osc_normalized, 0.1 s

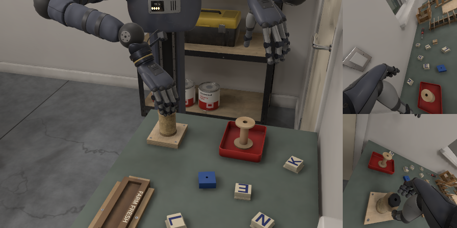R 597 -5 120, 0 0 -100, 72 69 1, 48, tips 13 15 125, 21 79 125, 4 79 126, -12 79 122, -27 81 109. L 645 247 303, 0 -1 -100, -93 -37 0, 96, tips 15 12 123, 21 -106 124, 4 -106 126, -12 -106 122, -28 -103 103. Base. Camera 1523 26 683, -84 -1 -54, 1 100 -4

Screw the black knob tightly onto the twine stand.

[-0.006, 0.006, 0.000, 0.000, 0.000, 0.000, -0.05, 0.000, 0.000, 0.000, 0.000, 0.000, 0.000, 0.000, 0.000, 0.000, 0.000, 0.000, 0.000, 0.000, 0.000, 0.000, 0.000, 0.000, 0.000, 0.000, 0.000, 0.000, -1.00, 0.000, 0.000, 0.000, 0.000, 0.000, 0.000, 0.000, 0.000, 0.000, 0.000, 0.000, 0.000, 0.000, 0.000, 0.000, 0.000, 0.000, 0.000]
